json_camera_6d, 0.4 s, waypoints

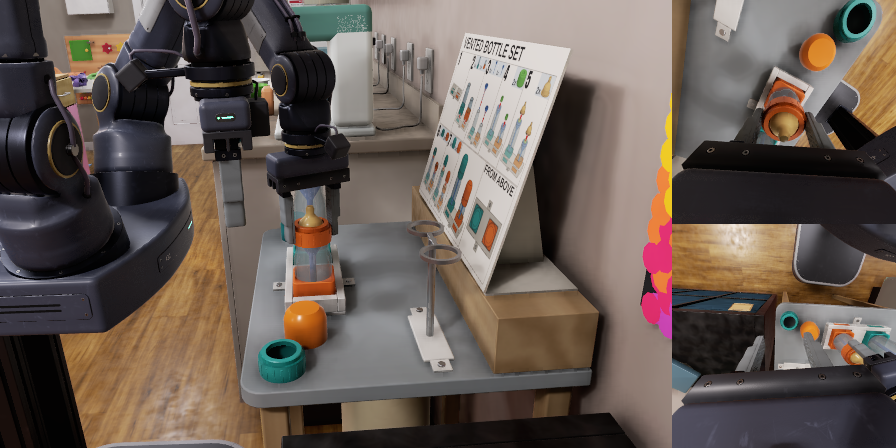R -113 -21 623, 3 93 36, -21 -34 92, 55. L -37 9 845, 4 93 36, -90 19 -39, 58. Base. Camera 432, -3 -93 -36
{"right": {"position": [-0.113, -0.021, 0.623], "rotation": [-0.978, 0.102, -0.183, -0.208, -0.344, 0.916], "gripper": 0.055}, "left": {"position": [-0.037, 0.009, 0.845], "rotation": [0.432, 0.309, -0.847, -0.901, 0.185, -0.391], "gripper": 0.058}, "base": [0.000, 0.000, 0.000]}

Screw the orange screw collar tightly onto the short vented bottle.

{"right": {"position": [-0.113, -0.021, 0.623], "rotation": [-0.978, 0.102, -0.184, -0.208, -0.343, 0.916], "gripper": 0.055}, "left": {"position": [-0.036, 0.012, 0.846], "rotation": [0.436, 0.306, -0.846, -0.899, 0.184, -0.396], "gripper": 0.049}, "base": [0.000, 0.000, 0.000]}
